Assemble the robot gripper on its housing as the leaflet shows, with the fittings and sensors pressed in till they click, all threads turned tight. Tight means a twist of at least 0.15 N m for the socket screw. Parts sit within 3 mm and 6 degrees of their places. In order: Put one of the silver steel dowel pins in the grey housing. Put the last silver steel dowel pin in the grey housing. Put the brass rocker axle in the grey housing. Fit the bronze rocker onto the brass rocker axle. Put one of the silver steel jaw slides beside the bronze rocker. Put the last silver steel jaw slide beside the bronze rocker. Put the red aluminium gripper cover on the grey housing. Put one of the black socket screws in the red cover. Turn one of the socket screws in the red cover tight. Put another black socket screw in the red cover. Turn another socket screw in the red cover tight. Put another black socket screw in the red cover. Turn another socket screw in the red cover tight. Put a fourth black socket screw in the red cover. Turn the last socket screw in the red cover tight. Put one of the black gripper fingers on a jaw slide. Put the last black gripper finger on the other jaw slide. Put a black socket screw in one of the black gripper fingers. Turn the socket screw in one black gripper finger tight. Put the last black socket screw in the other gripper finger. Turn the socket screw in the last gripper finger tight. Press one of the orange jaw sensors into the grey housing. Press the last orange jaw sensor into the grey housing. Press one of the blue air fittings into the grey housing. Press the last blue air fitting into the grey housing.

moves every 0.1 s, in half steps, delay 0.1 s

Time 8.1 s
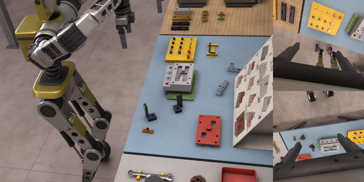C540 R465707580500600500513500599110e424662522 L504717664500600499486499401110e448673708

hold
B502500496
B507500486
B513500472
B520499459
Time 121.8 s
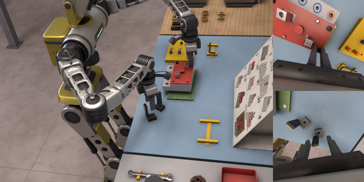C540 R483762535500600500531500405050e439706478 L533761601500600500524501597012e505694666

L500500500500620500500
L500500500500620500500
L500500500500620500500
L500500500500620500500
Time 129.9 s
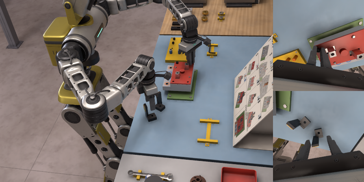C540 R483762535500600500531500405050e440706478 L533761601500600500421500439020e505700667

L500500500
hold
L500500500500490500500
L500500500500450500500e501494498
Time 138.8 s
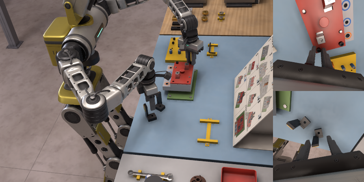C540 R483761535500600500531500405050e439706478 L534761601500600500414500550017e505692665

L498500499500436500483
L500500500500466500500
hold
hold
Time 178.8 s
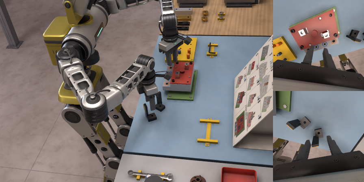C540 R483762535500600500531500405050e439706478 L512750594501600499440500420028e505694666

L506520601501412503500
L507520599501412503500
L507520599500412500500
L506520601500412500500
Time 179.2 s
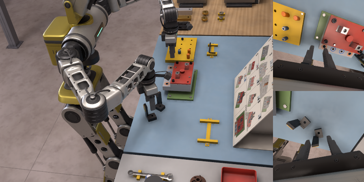C540 R483762535500600500531500405050e439706478 L513755616500600499502499400028e498696686

L506520601502412501500
L507520599502412501500e448506575
L507520599500414500500e439506574
L507520599500414500500e438510567
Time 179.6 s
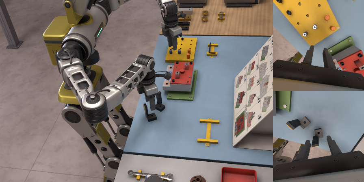C540 R483762535500600500531500405050e439706478 L515759637500600499563499422028e487698704

L507520599502412501500e436510562
L507520599502412501500
L506522596502416501500
L505528585503428499500
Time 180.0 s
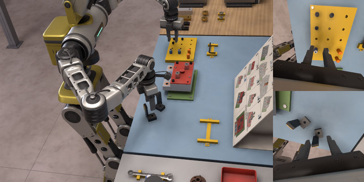C540 R483762535500600500531500405050e439706478 L516763659500600500597500476028e473701716

L504536565501444498500
L504536537500468500500
L501528513
L500514500
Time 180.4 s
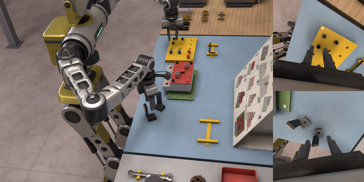C540 R483762535500600500531500405050e439706478 L517771668500600500600500503028e468703719

L501504498501500498500
hold
L500500500500500500500
L500502500
L500514500
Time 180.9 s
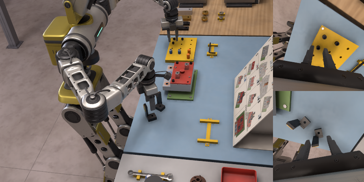C540 R483762535500600500531500405050e439706478 L517771668500600500600500503028e468703719

L498526499
L498522499
hold
hold
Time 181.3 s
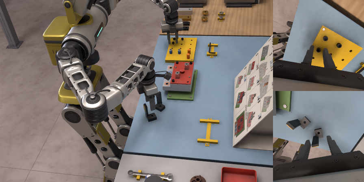C540 R483762535500600500531500405050e439706478 L517775668500600500600500503028e468704718

L500498500500500500472
hold
hold
hold
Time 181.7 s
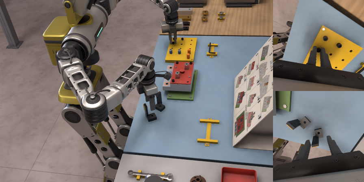C540 R483762535500600500531500405050e439706478 L517775668500600500600500503012e468704718

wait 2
L501480498
L501460492500494500500
L503450462500468500500
L507450429500440500500
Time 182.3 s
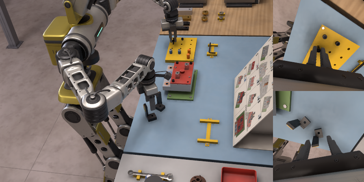C540 R483762535500600500531500405050e439706478 L517769666500600500600500508012e470703718

L511454404500420500500e566480453
L511460394500412500500
L510464391500408500500
L508468390500406500500
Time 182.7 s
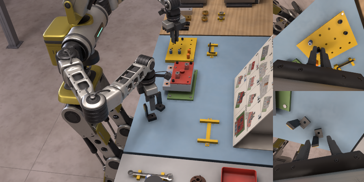C540 R483762535500600500531500405050e440706478 L519760645500600500578500562012e485699705

L511468389500406500500
L511468389501406498500
L510470391499406497500e551472407
L510472391499406497500
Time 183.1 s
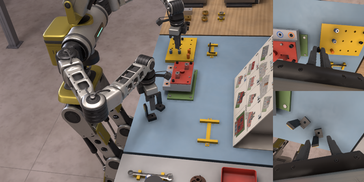C540 R483762535500600500531500405050e440706478 L521753621500600501520500598012e498694686

L510474391498406499500
L510480391500406500500
L510488391500408500500
L510494391499408497500
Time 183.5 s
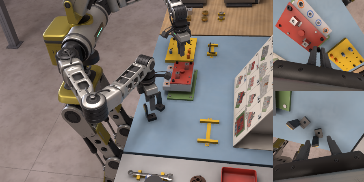C540 R483762535500600500531500405050e440706478 L523748598499600501452499588012e505691664

L510502391499406497500
L511510394499408497500
L509528408499422497500
L508542431499440497500
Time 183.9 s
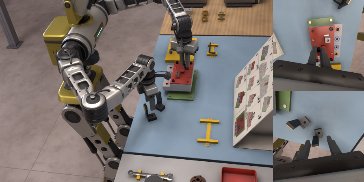C540 R483762535500600500531500405050e440706478 L525749574500600500408500539012e505692641

L505540463498466499500
L503530488498488499500
L502518501
L501506503500500500500
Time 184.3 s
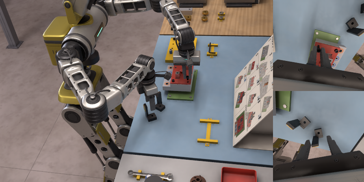C540 R483762535500600500531500405050e440706478 L526757567500600500402500518012e504695636

hold
L500500500
hold
L500506500
L500510500
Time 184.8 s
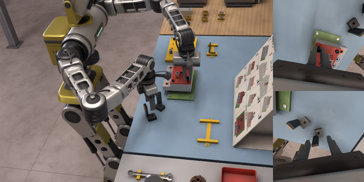C540 R483762535500600500531500405050e439706478 L526757567500600500402500518012e504696636

L500512500
L500510500
L500506500
hold
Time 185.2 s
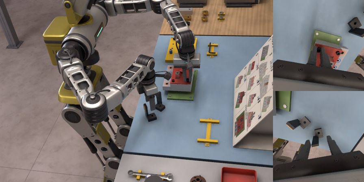C540 R483762535500600500531500405050e439706478 L526759568500600500402500518012e504697636

hold
L500504500
L500508500
hold
hold
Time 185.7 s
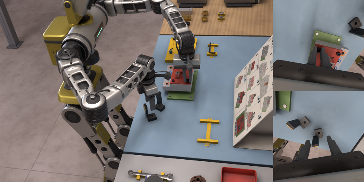C540 R483762535500600500531500405050e439706478 L526760567500600500402500518012e504697636

L500500500500548500500
L500500500502596501500
L500500500502614501500
L500500500500614500500
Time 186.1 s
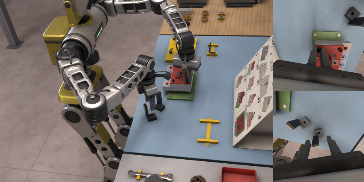C540 R483762535500600500531500405050e439706478 L526760567500600500420500560012e504698636

L500500500500614500500
L500500500502616501500
L500500500502616501500
L500500500501616503500
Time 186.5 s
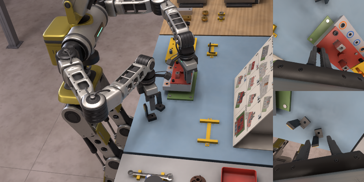C540 R483762535500600500531500405050e439706478 L526760567500600500493500600012e504699636

L500500500501616503500
L500500500500616500500
L500500500500616500500
L500500500500616500500
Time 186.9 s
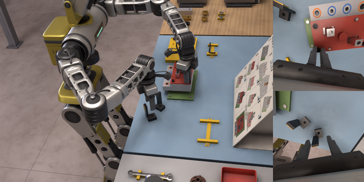C540 R483762535500600500531500405050e439706478 L526760567500600500571500571012e504700636

L500500500500614500500
L500500500499614502500
L500500500501616503500
L500500500502616501500
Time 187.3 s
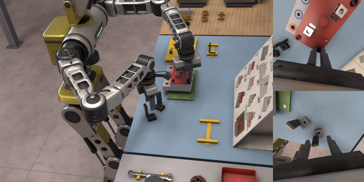C540 R483762535500600500531500405050e439706478 L526760567500600500600500493012e504701636

L500500500500616500500
L500500500499616502500
L500500500502616501500
L500500500502616501500
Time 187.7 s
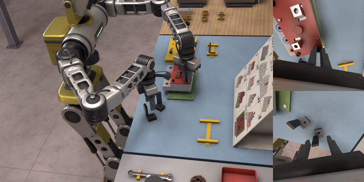C540 R483762535500600500531500405050e439706478 L526761567500600500559500419012e504701636

L500500500502616501500
L500500500501616503500
L500500500502616501500
L500500500500616500500
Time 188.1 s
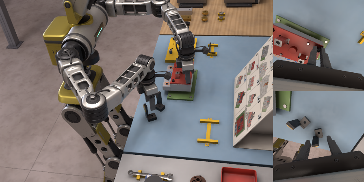C540 R483762535500600500531500405050e439706478 L526761567500600500477500403012e504702636

L500500500500616500500
L500500500502608501500
L500500500502568501500
L500500500500528500510
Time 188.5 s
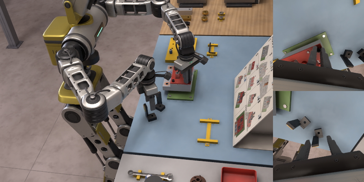C540 R483762535500600500531500405050e439706478 L526761568500600500414500448012e504702636

L500500500500506500506
hold
hold
L500500500500492500500
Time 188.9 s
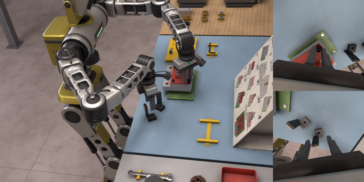C540 R483762535500600500531500405050e439706478 L526761567500600500412500453018e504702636

L500500500500450500500
L500502500498406499500
L500502500498384499500
L502500501500380500500
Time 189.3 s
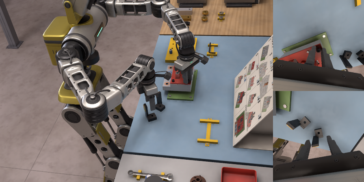C540 R483762535500600500531500405050e439706478 L526761567500600500442500419018e504702636

L500500500500380500500e499490497
L500500500500380500500
L500498500499380497500
L500500500499380497500
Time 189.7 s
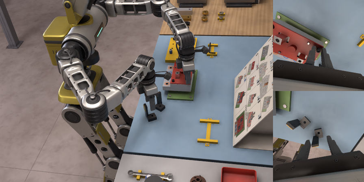C540 R483762535500600500531500405050e439706478 L526761567500600500527500404018e504701636

L500500500500380500500
L500500500500380500500
L500500500498380499500
L500500500498380499500
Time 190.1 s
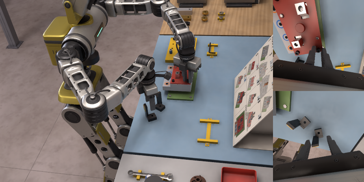C540 R483762535500600500531500405050e439706478 L526761567500600500592500461018e504700636

L500500500500380500500
L500500500500380500500
L500500500501380498500
L500500500501380498500
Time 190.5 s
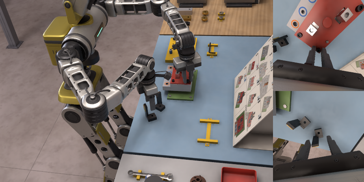C540 R483762535500600500531500405050e439706478 L526761568500600500588500547018e504700636

L500500500499380497500
L500500500498380499500
L500500500500380500500
L500500500500380500500
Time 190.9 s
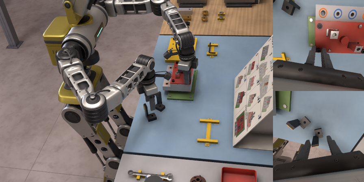C540 R483762535500600500531500405050e439706478 L526761567500600500518500598018e504699636

L500500500500380500500
L500498500500380500500
L500498500501380498500
L500500500501384498500
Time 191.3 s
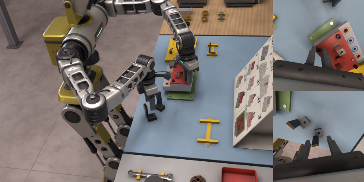C540 R483762535500600500531500405050e439706478 L526761567500600500435500576018e504698636

L500502500498408499500
L500500500498436499482
L500500500500466500500
L500500500500488500500
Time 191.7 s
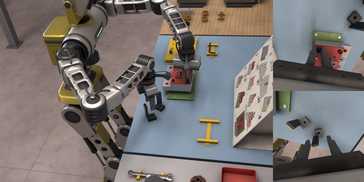C540 R483762535500600500531500405050e439706478 L526761567500600500403500525012e504698636

hold
hold
hold
L500500500500550500500
